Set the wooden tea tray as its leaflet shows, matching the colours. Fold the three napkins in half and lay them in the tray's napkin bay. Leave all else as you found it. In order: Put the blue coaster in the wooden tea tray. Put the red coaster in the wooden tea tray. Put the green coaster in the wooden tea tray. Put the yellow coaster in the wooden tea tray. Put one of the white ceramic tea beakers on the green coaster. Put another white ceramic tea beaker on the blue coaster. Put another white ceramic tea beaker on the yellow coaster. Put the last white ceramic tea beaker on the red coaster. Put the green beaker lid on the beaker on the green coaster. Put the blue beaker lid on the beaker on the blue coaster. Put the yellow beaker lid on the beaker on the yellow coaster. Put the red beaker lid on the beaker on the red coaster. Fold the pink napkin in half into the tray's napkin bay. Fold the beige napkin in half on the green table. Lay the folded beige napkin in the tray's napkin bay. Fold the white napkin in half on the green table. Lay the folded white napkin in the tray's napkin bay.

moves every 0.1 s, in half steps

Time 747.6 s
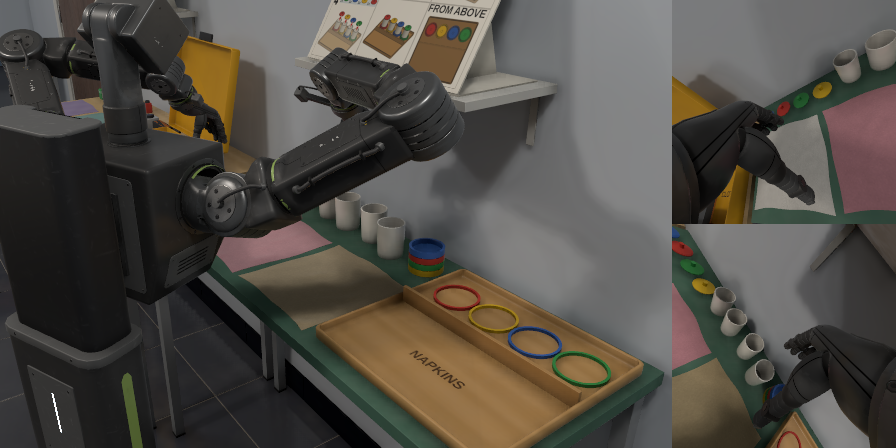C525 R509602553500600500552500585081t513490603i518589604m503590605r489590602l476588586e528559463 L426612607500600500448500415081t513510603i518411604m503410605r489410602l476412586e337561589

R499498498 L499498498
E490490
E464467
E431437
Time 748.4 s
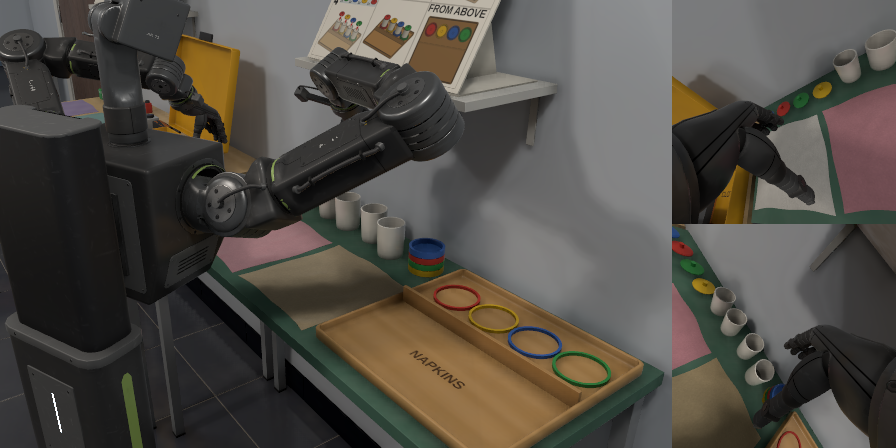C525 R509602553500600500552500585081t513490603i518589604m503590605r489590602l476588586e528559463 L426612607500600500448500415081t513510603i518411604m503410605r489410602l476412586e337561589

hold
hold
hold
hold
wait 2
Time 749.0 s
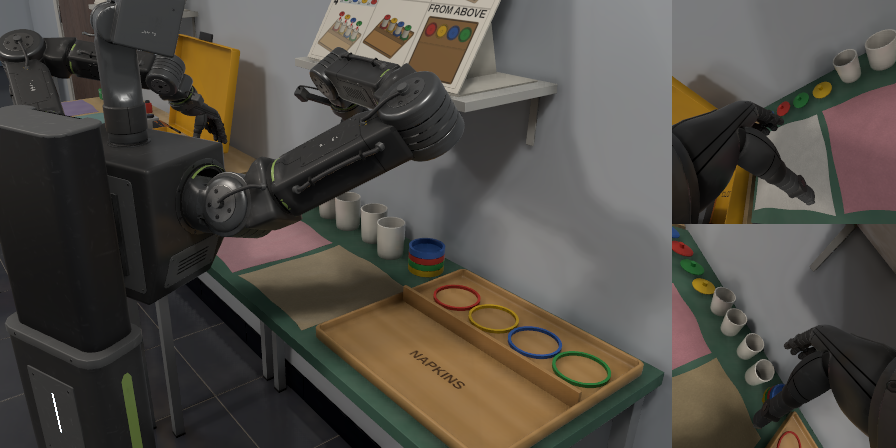C525 R509602553500600500552500585081t513490603i518589604m503590605r489590602l476588586e528559463 L426612607500600500448500415081t513510603i518411604m503410605r489410602l476412586e337561589

hold
B499498494
B495492482
R500500496 B491486466
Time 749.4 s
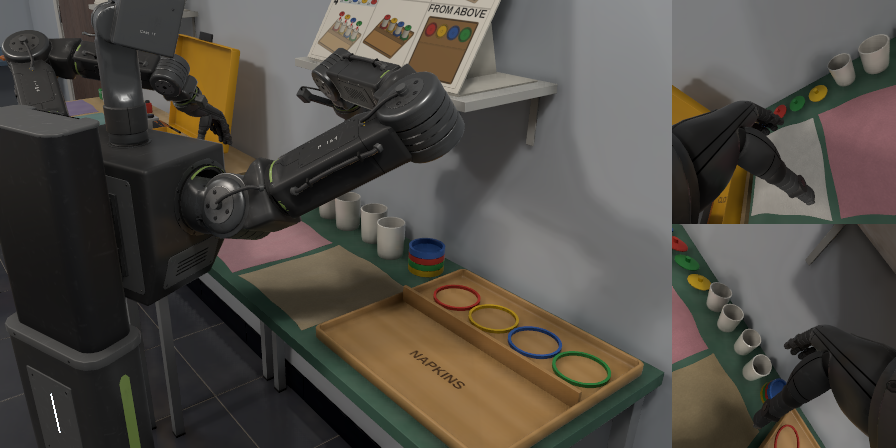C525 R512602548500600499555501583081t513490603i518589604m503590605r489590602l476588586e528559459 L430613605500600499445500416081t513510603i518411604m503410605r489410602l476412586e340561590

B487480451
B483476439
B481473433
B481473431
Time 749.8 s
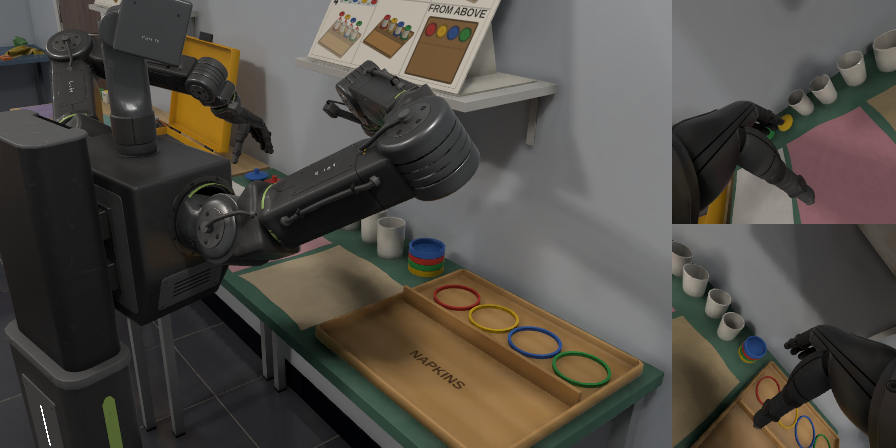C525 R524602519500600500568500574081t513490603i518589604m503590605r489590602l476588586e526559428 L453612589500600500433500426081t513510603i518411604m503410605r489410602l476412586e363561589

B482474434
B484477441
B487481452
B491487467
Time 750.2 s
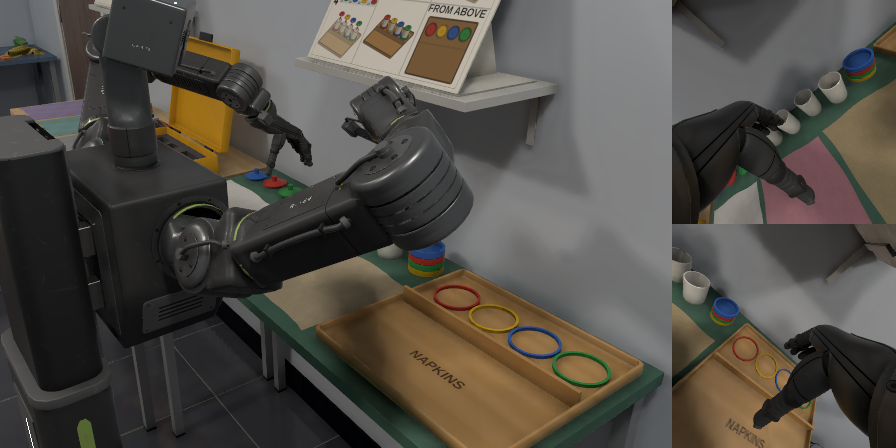C525 R533602484500600500580500560081t513490603i518589604m503590605r489590602l476588586e517559397 L476612566500600500420500440081t513510603i518411604m503410605r489410602l476412586e386561584

B495493483
hold
hold
hold
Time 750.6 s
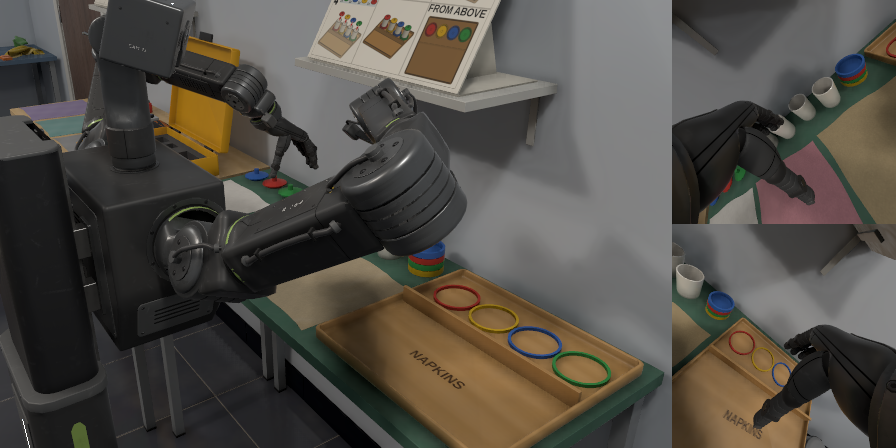C525 R533602482500600500581500558081t513490603i518589604m503590605r489590602l476588586e515559392 L477613565500600500419500442081t513510603i518411604m503410605r489410602l476412586e389561583

hold
hold
hold
hold
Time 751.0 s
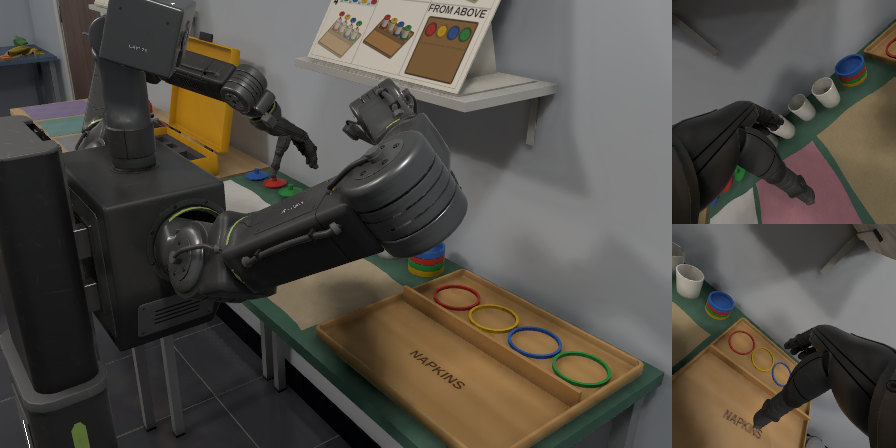C525 R533602482500600500581500558081t513490603i518589604m503590605r489590602l476588586e515559392 L477612564500600500419500442081t513510603i518411604m503410605r489410602l476412586e389561583

hold
E510512
E531537
E556567
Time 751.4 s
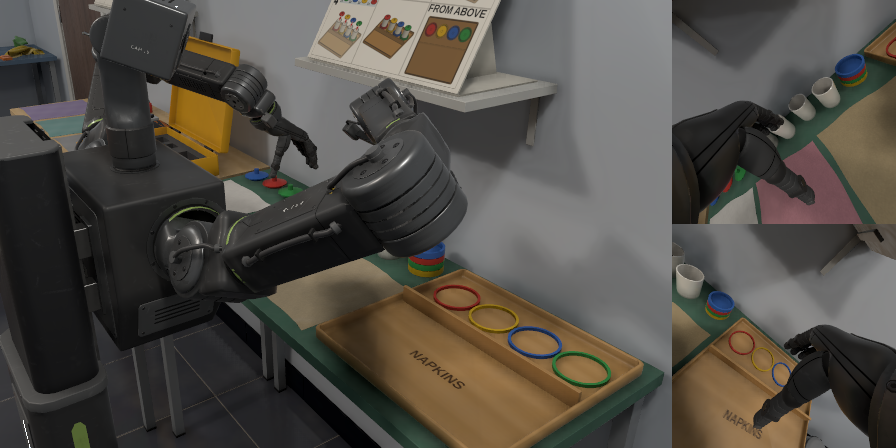C525 R533602482500600500581500558081t513490603i518589604m503590605r489590602l476588586e515559392 L477612564500600500419500442081t513510603i518411604m503410605r489410602l476412586e389561583

E570585
E567581
E547556
hold
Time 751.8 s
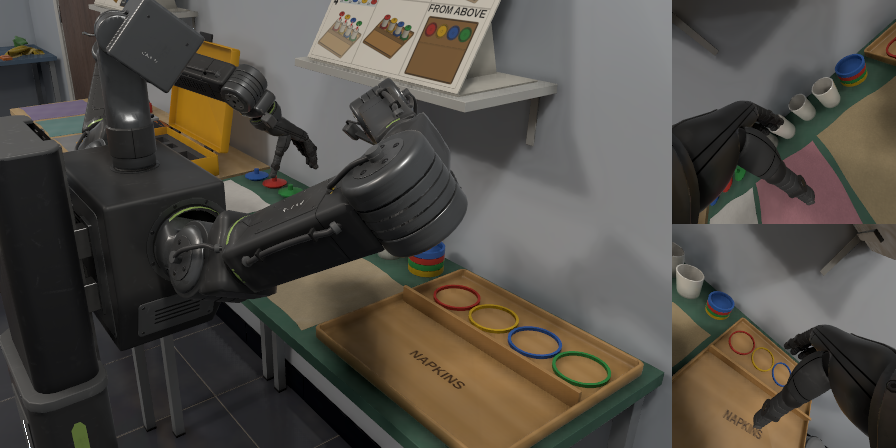C525 R533602482500600500581500558081t513490603i518589604m503590605r489590602l476588586e515559392 L477612564500600500419500442081t513510603i518411604m503410605r489410602l476412586e389561583

hold
hold
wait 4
Rr500499500
Ri501500500r500485501l500495502
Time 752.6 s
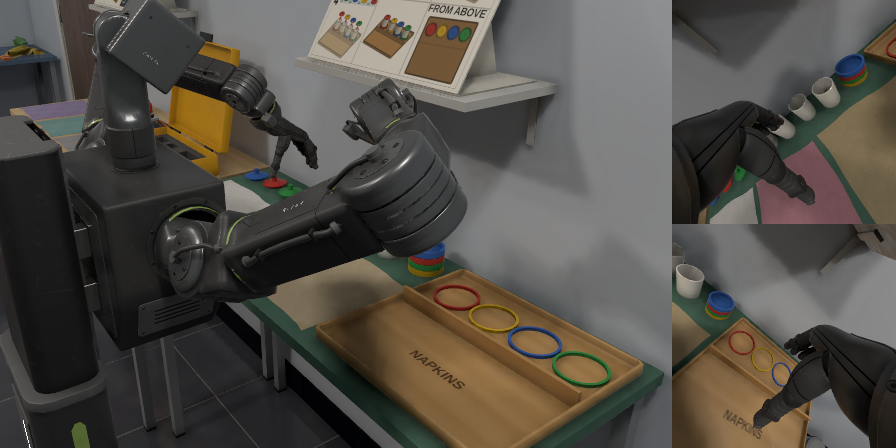C525 R533602482500600500581500558081t513490603i518589604m503590605r489589602l476588586e515559392 L477612564500600500419500442081t513510603i518411604m503410605r489410602l476412586e389561583

Ri502500500m501500500r500459492l503472506
Rm502500500r502447467l506450491
Rr502462457l506451467
Rr502484463l502472461
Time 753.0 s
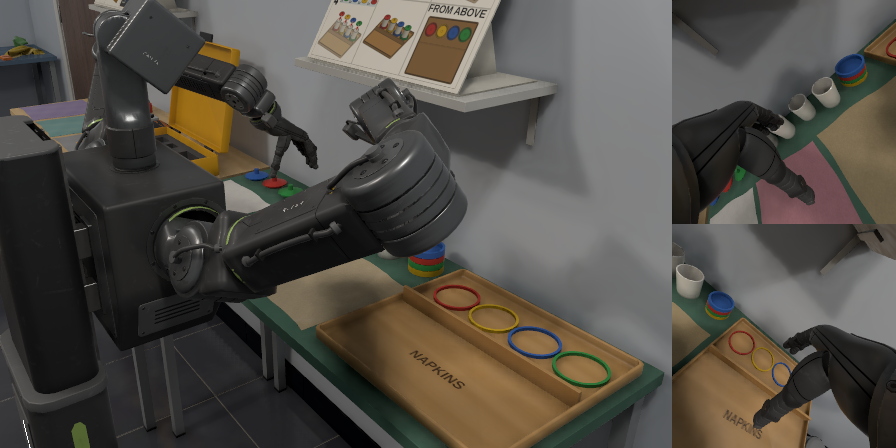C525 R533602482500600500581500558081t513490603i520589604m505590605r491536574l481538579e515559392 L477612564500600500419500442081t513510603i518411604m503410605r489410602l476412586e389561583

hold
Rl501501492
Rr500500497l501501496
R498506504l501500498 L495500502
R500514511r500500499e511504514 L490500509
